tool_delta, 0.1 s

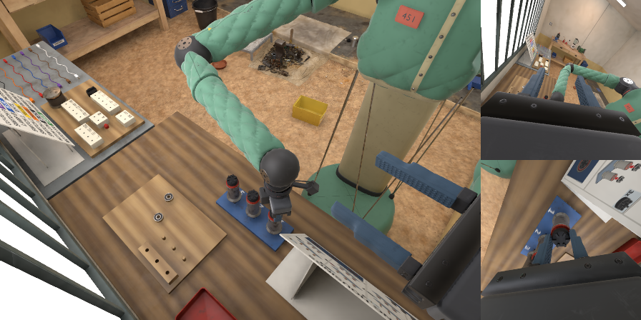R 64 743 388, 1 100 0, 13 0 -99, 33. L 113 251 153, -65 10 75, 71 -26 65, 60. Base. Camera 888, -4 79 61, 100 5 0

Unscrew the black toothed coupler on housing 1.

R500500501500500498467 L500500500 B500500500
